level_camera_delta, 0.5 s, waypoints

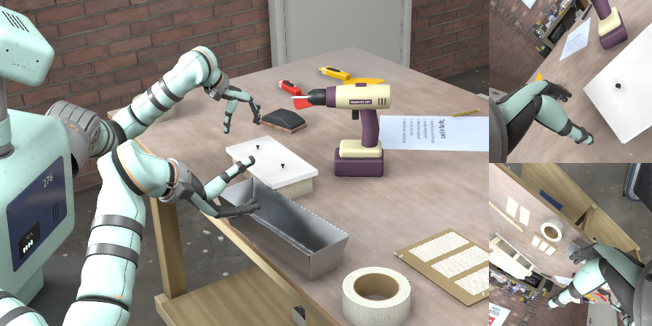R -30 537 971, 91 -11 41, 2 97 22, 78, tips 13 -6 104, 18 85 105, 4 85 105. L -60 733 1636, 0 100 0, -86 0 -50, 75, tips 13 4 105, 17 -84 106, 4 -83 106. Camera 823, -3 46 89, 100 7 0

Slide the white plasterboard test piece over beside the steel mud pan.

R500500500500500500501i500500500m500499500 L504540492500500500499t500499500i500501500m500500500
